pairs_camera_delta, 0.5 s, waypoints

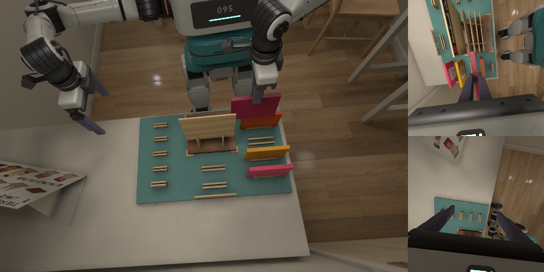R -325 -78 734, 8 36 93, -7 -93 37, 128. L 155 -116 685, 9 43 90, -5 -90 44, 13. Base. Camera 888, -8 -37 -93

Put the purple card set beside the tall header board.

R: position x=+0 y=+0 z=+0 | L: position x=-128 y=+2 z=-24 rotation rx=-2.9 ry=-0.2 rz=+0.2 grip=-5 | base forward=+0 left=+0 turn_left=+0.0
